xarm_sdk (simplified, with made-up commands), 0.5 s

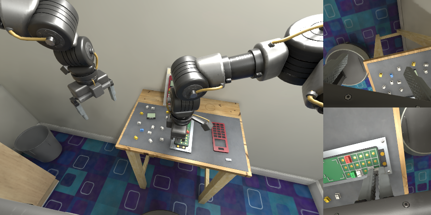R 431 0 48, 0 0 -100, -100 6 0, 8. L 452 295 152, 0 0 -100, 86 -50 0, 110. Base. Camera 129 13 541, 67 11 -73, 17 -99 0
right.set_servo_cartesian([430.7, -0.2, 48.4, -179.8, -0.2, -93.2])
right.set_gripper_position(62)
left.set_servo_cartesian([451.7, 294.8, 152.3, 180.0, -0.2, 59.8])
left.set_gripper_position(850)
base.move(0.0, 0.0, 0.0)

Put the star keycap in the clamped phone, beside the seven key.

right.set_servo_cartesian([430.6, 0.3, 39.7, -179.8, -0.2, -93.3])
right.set_gripper_position(47)
left.set_servo_cartesian([451.6, 294.6, 152.3, 180.0, -0.2, 59.8])
base.move(0.2, 0.0, 0.0)
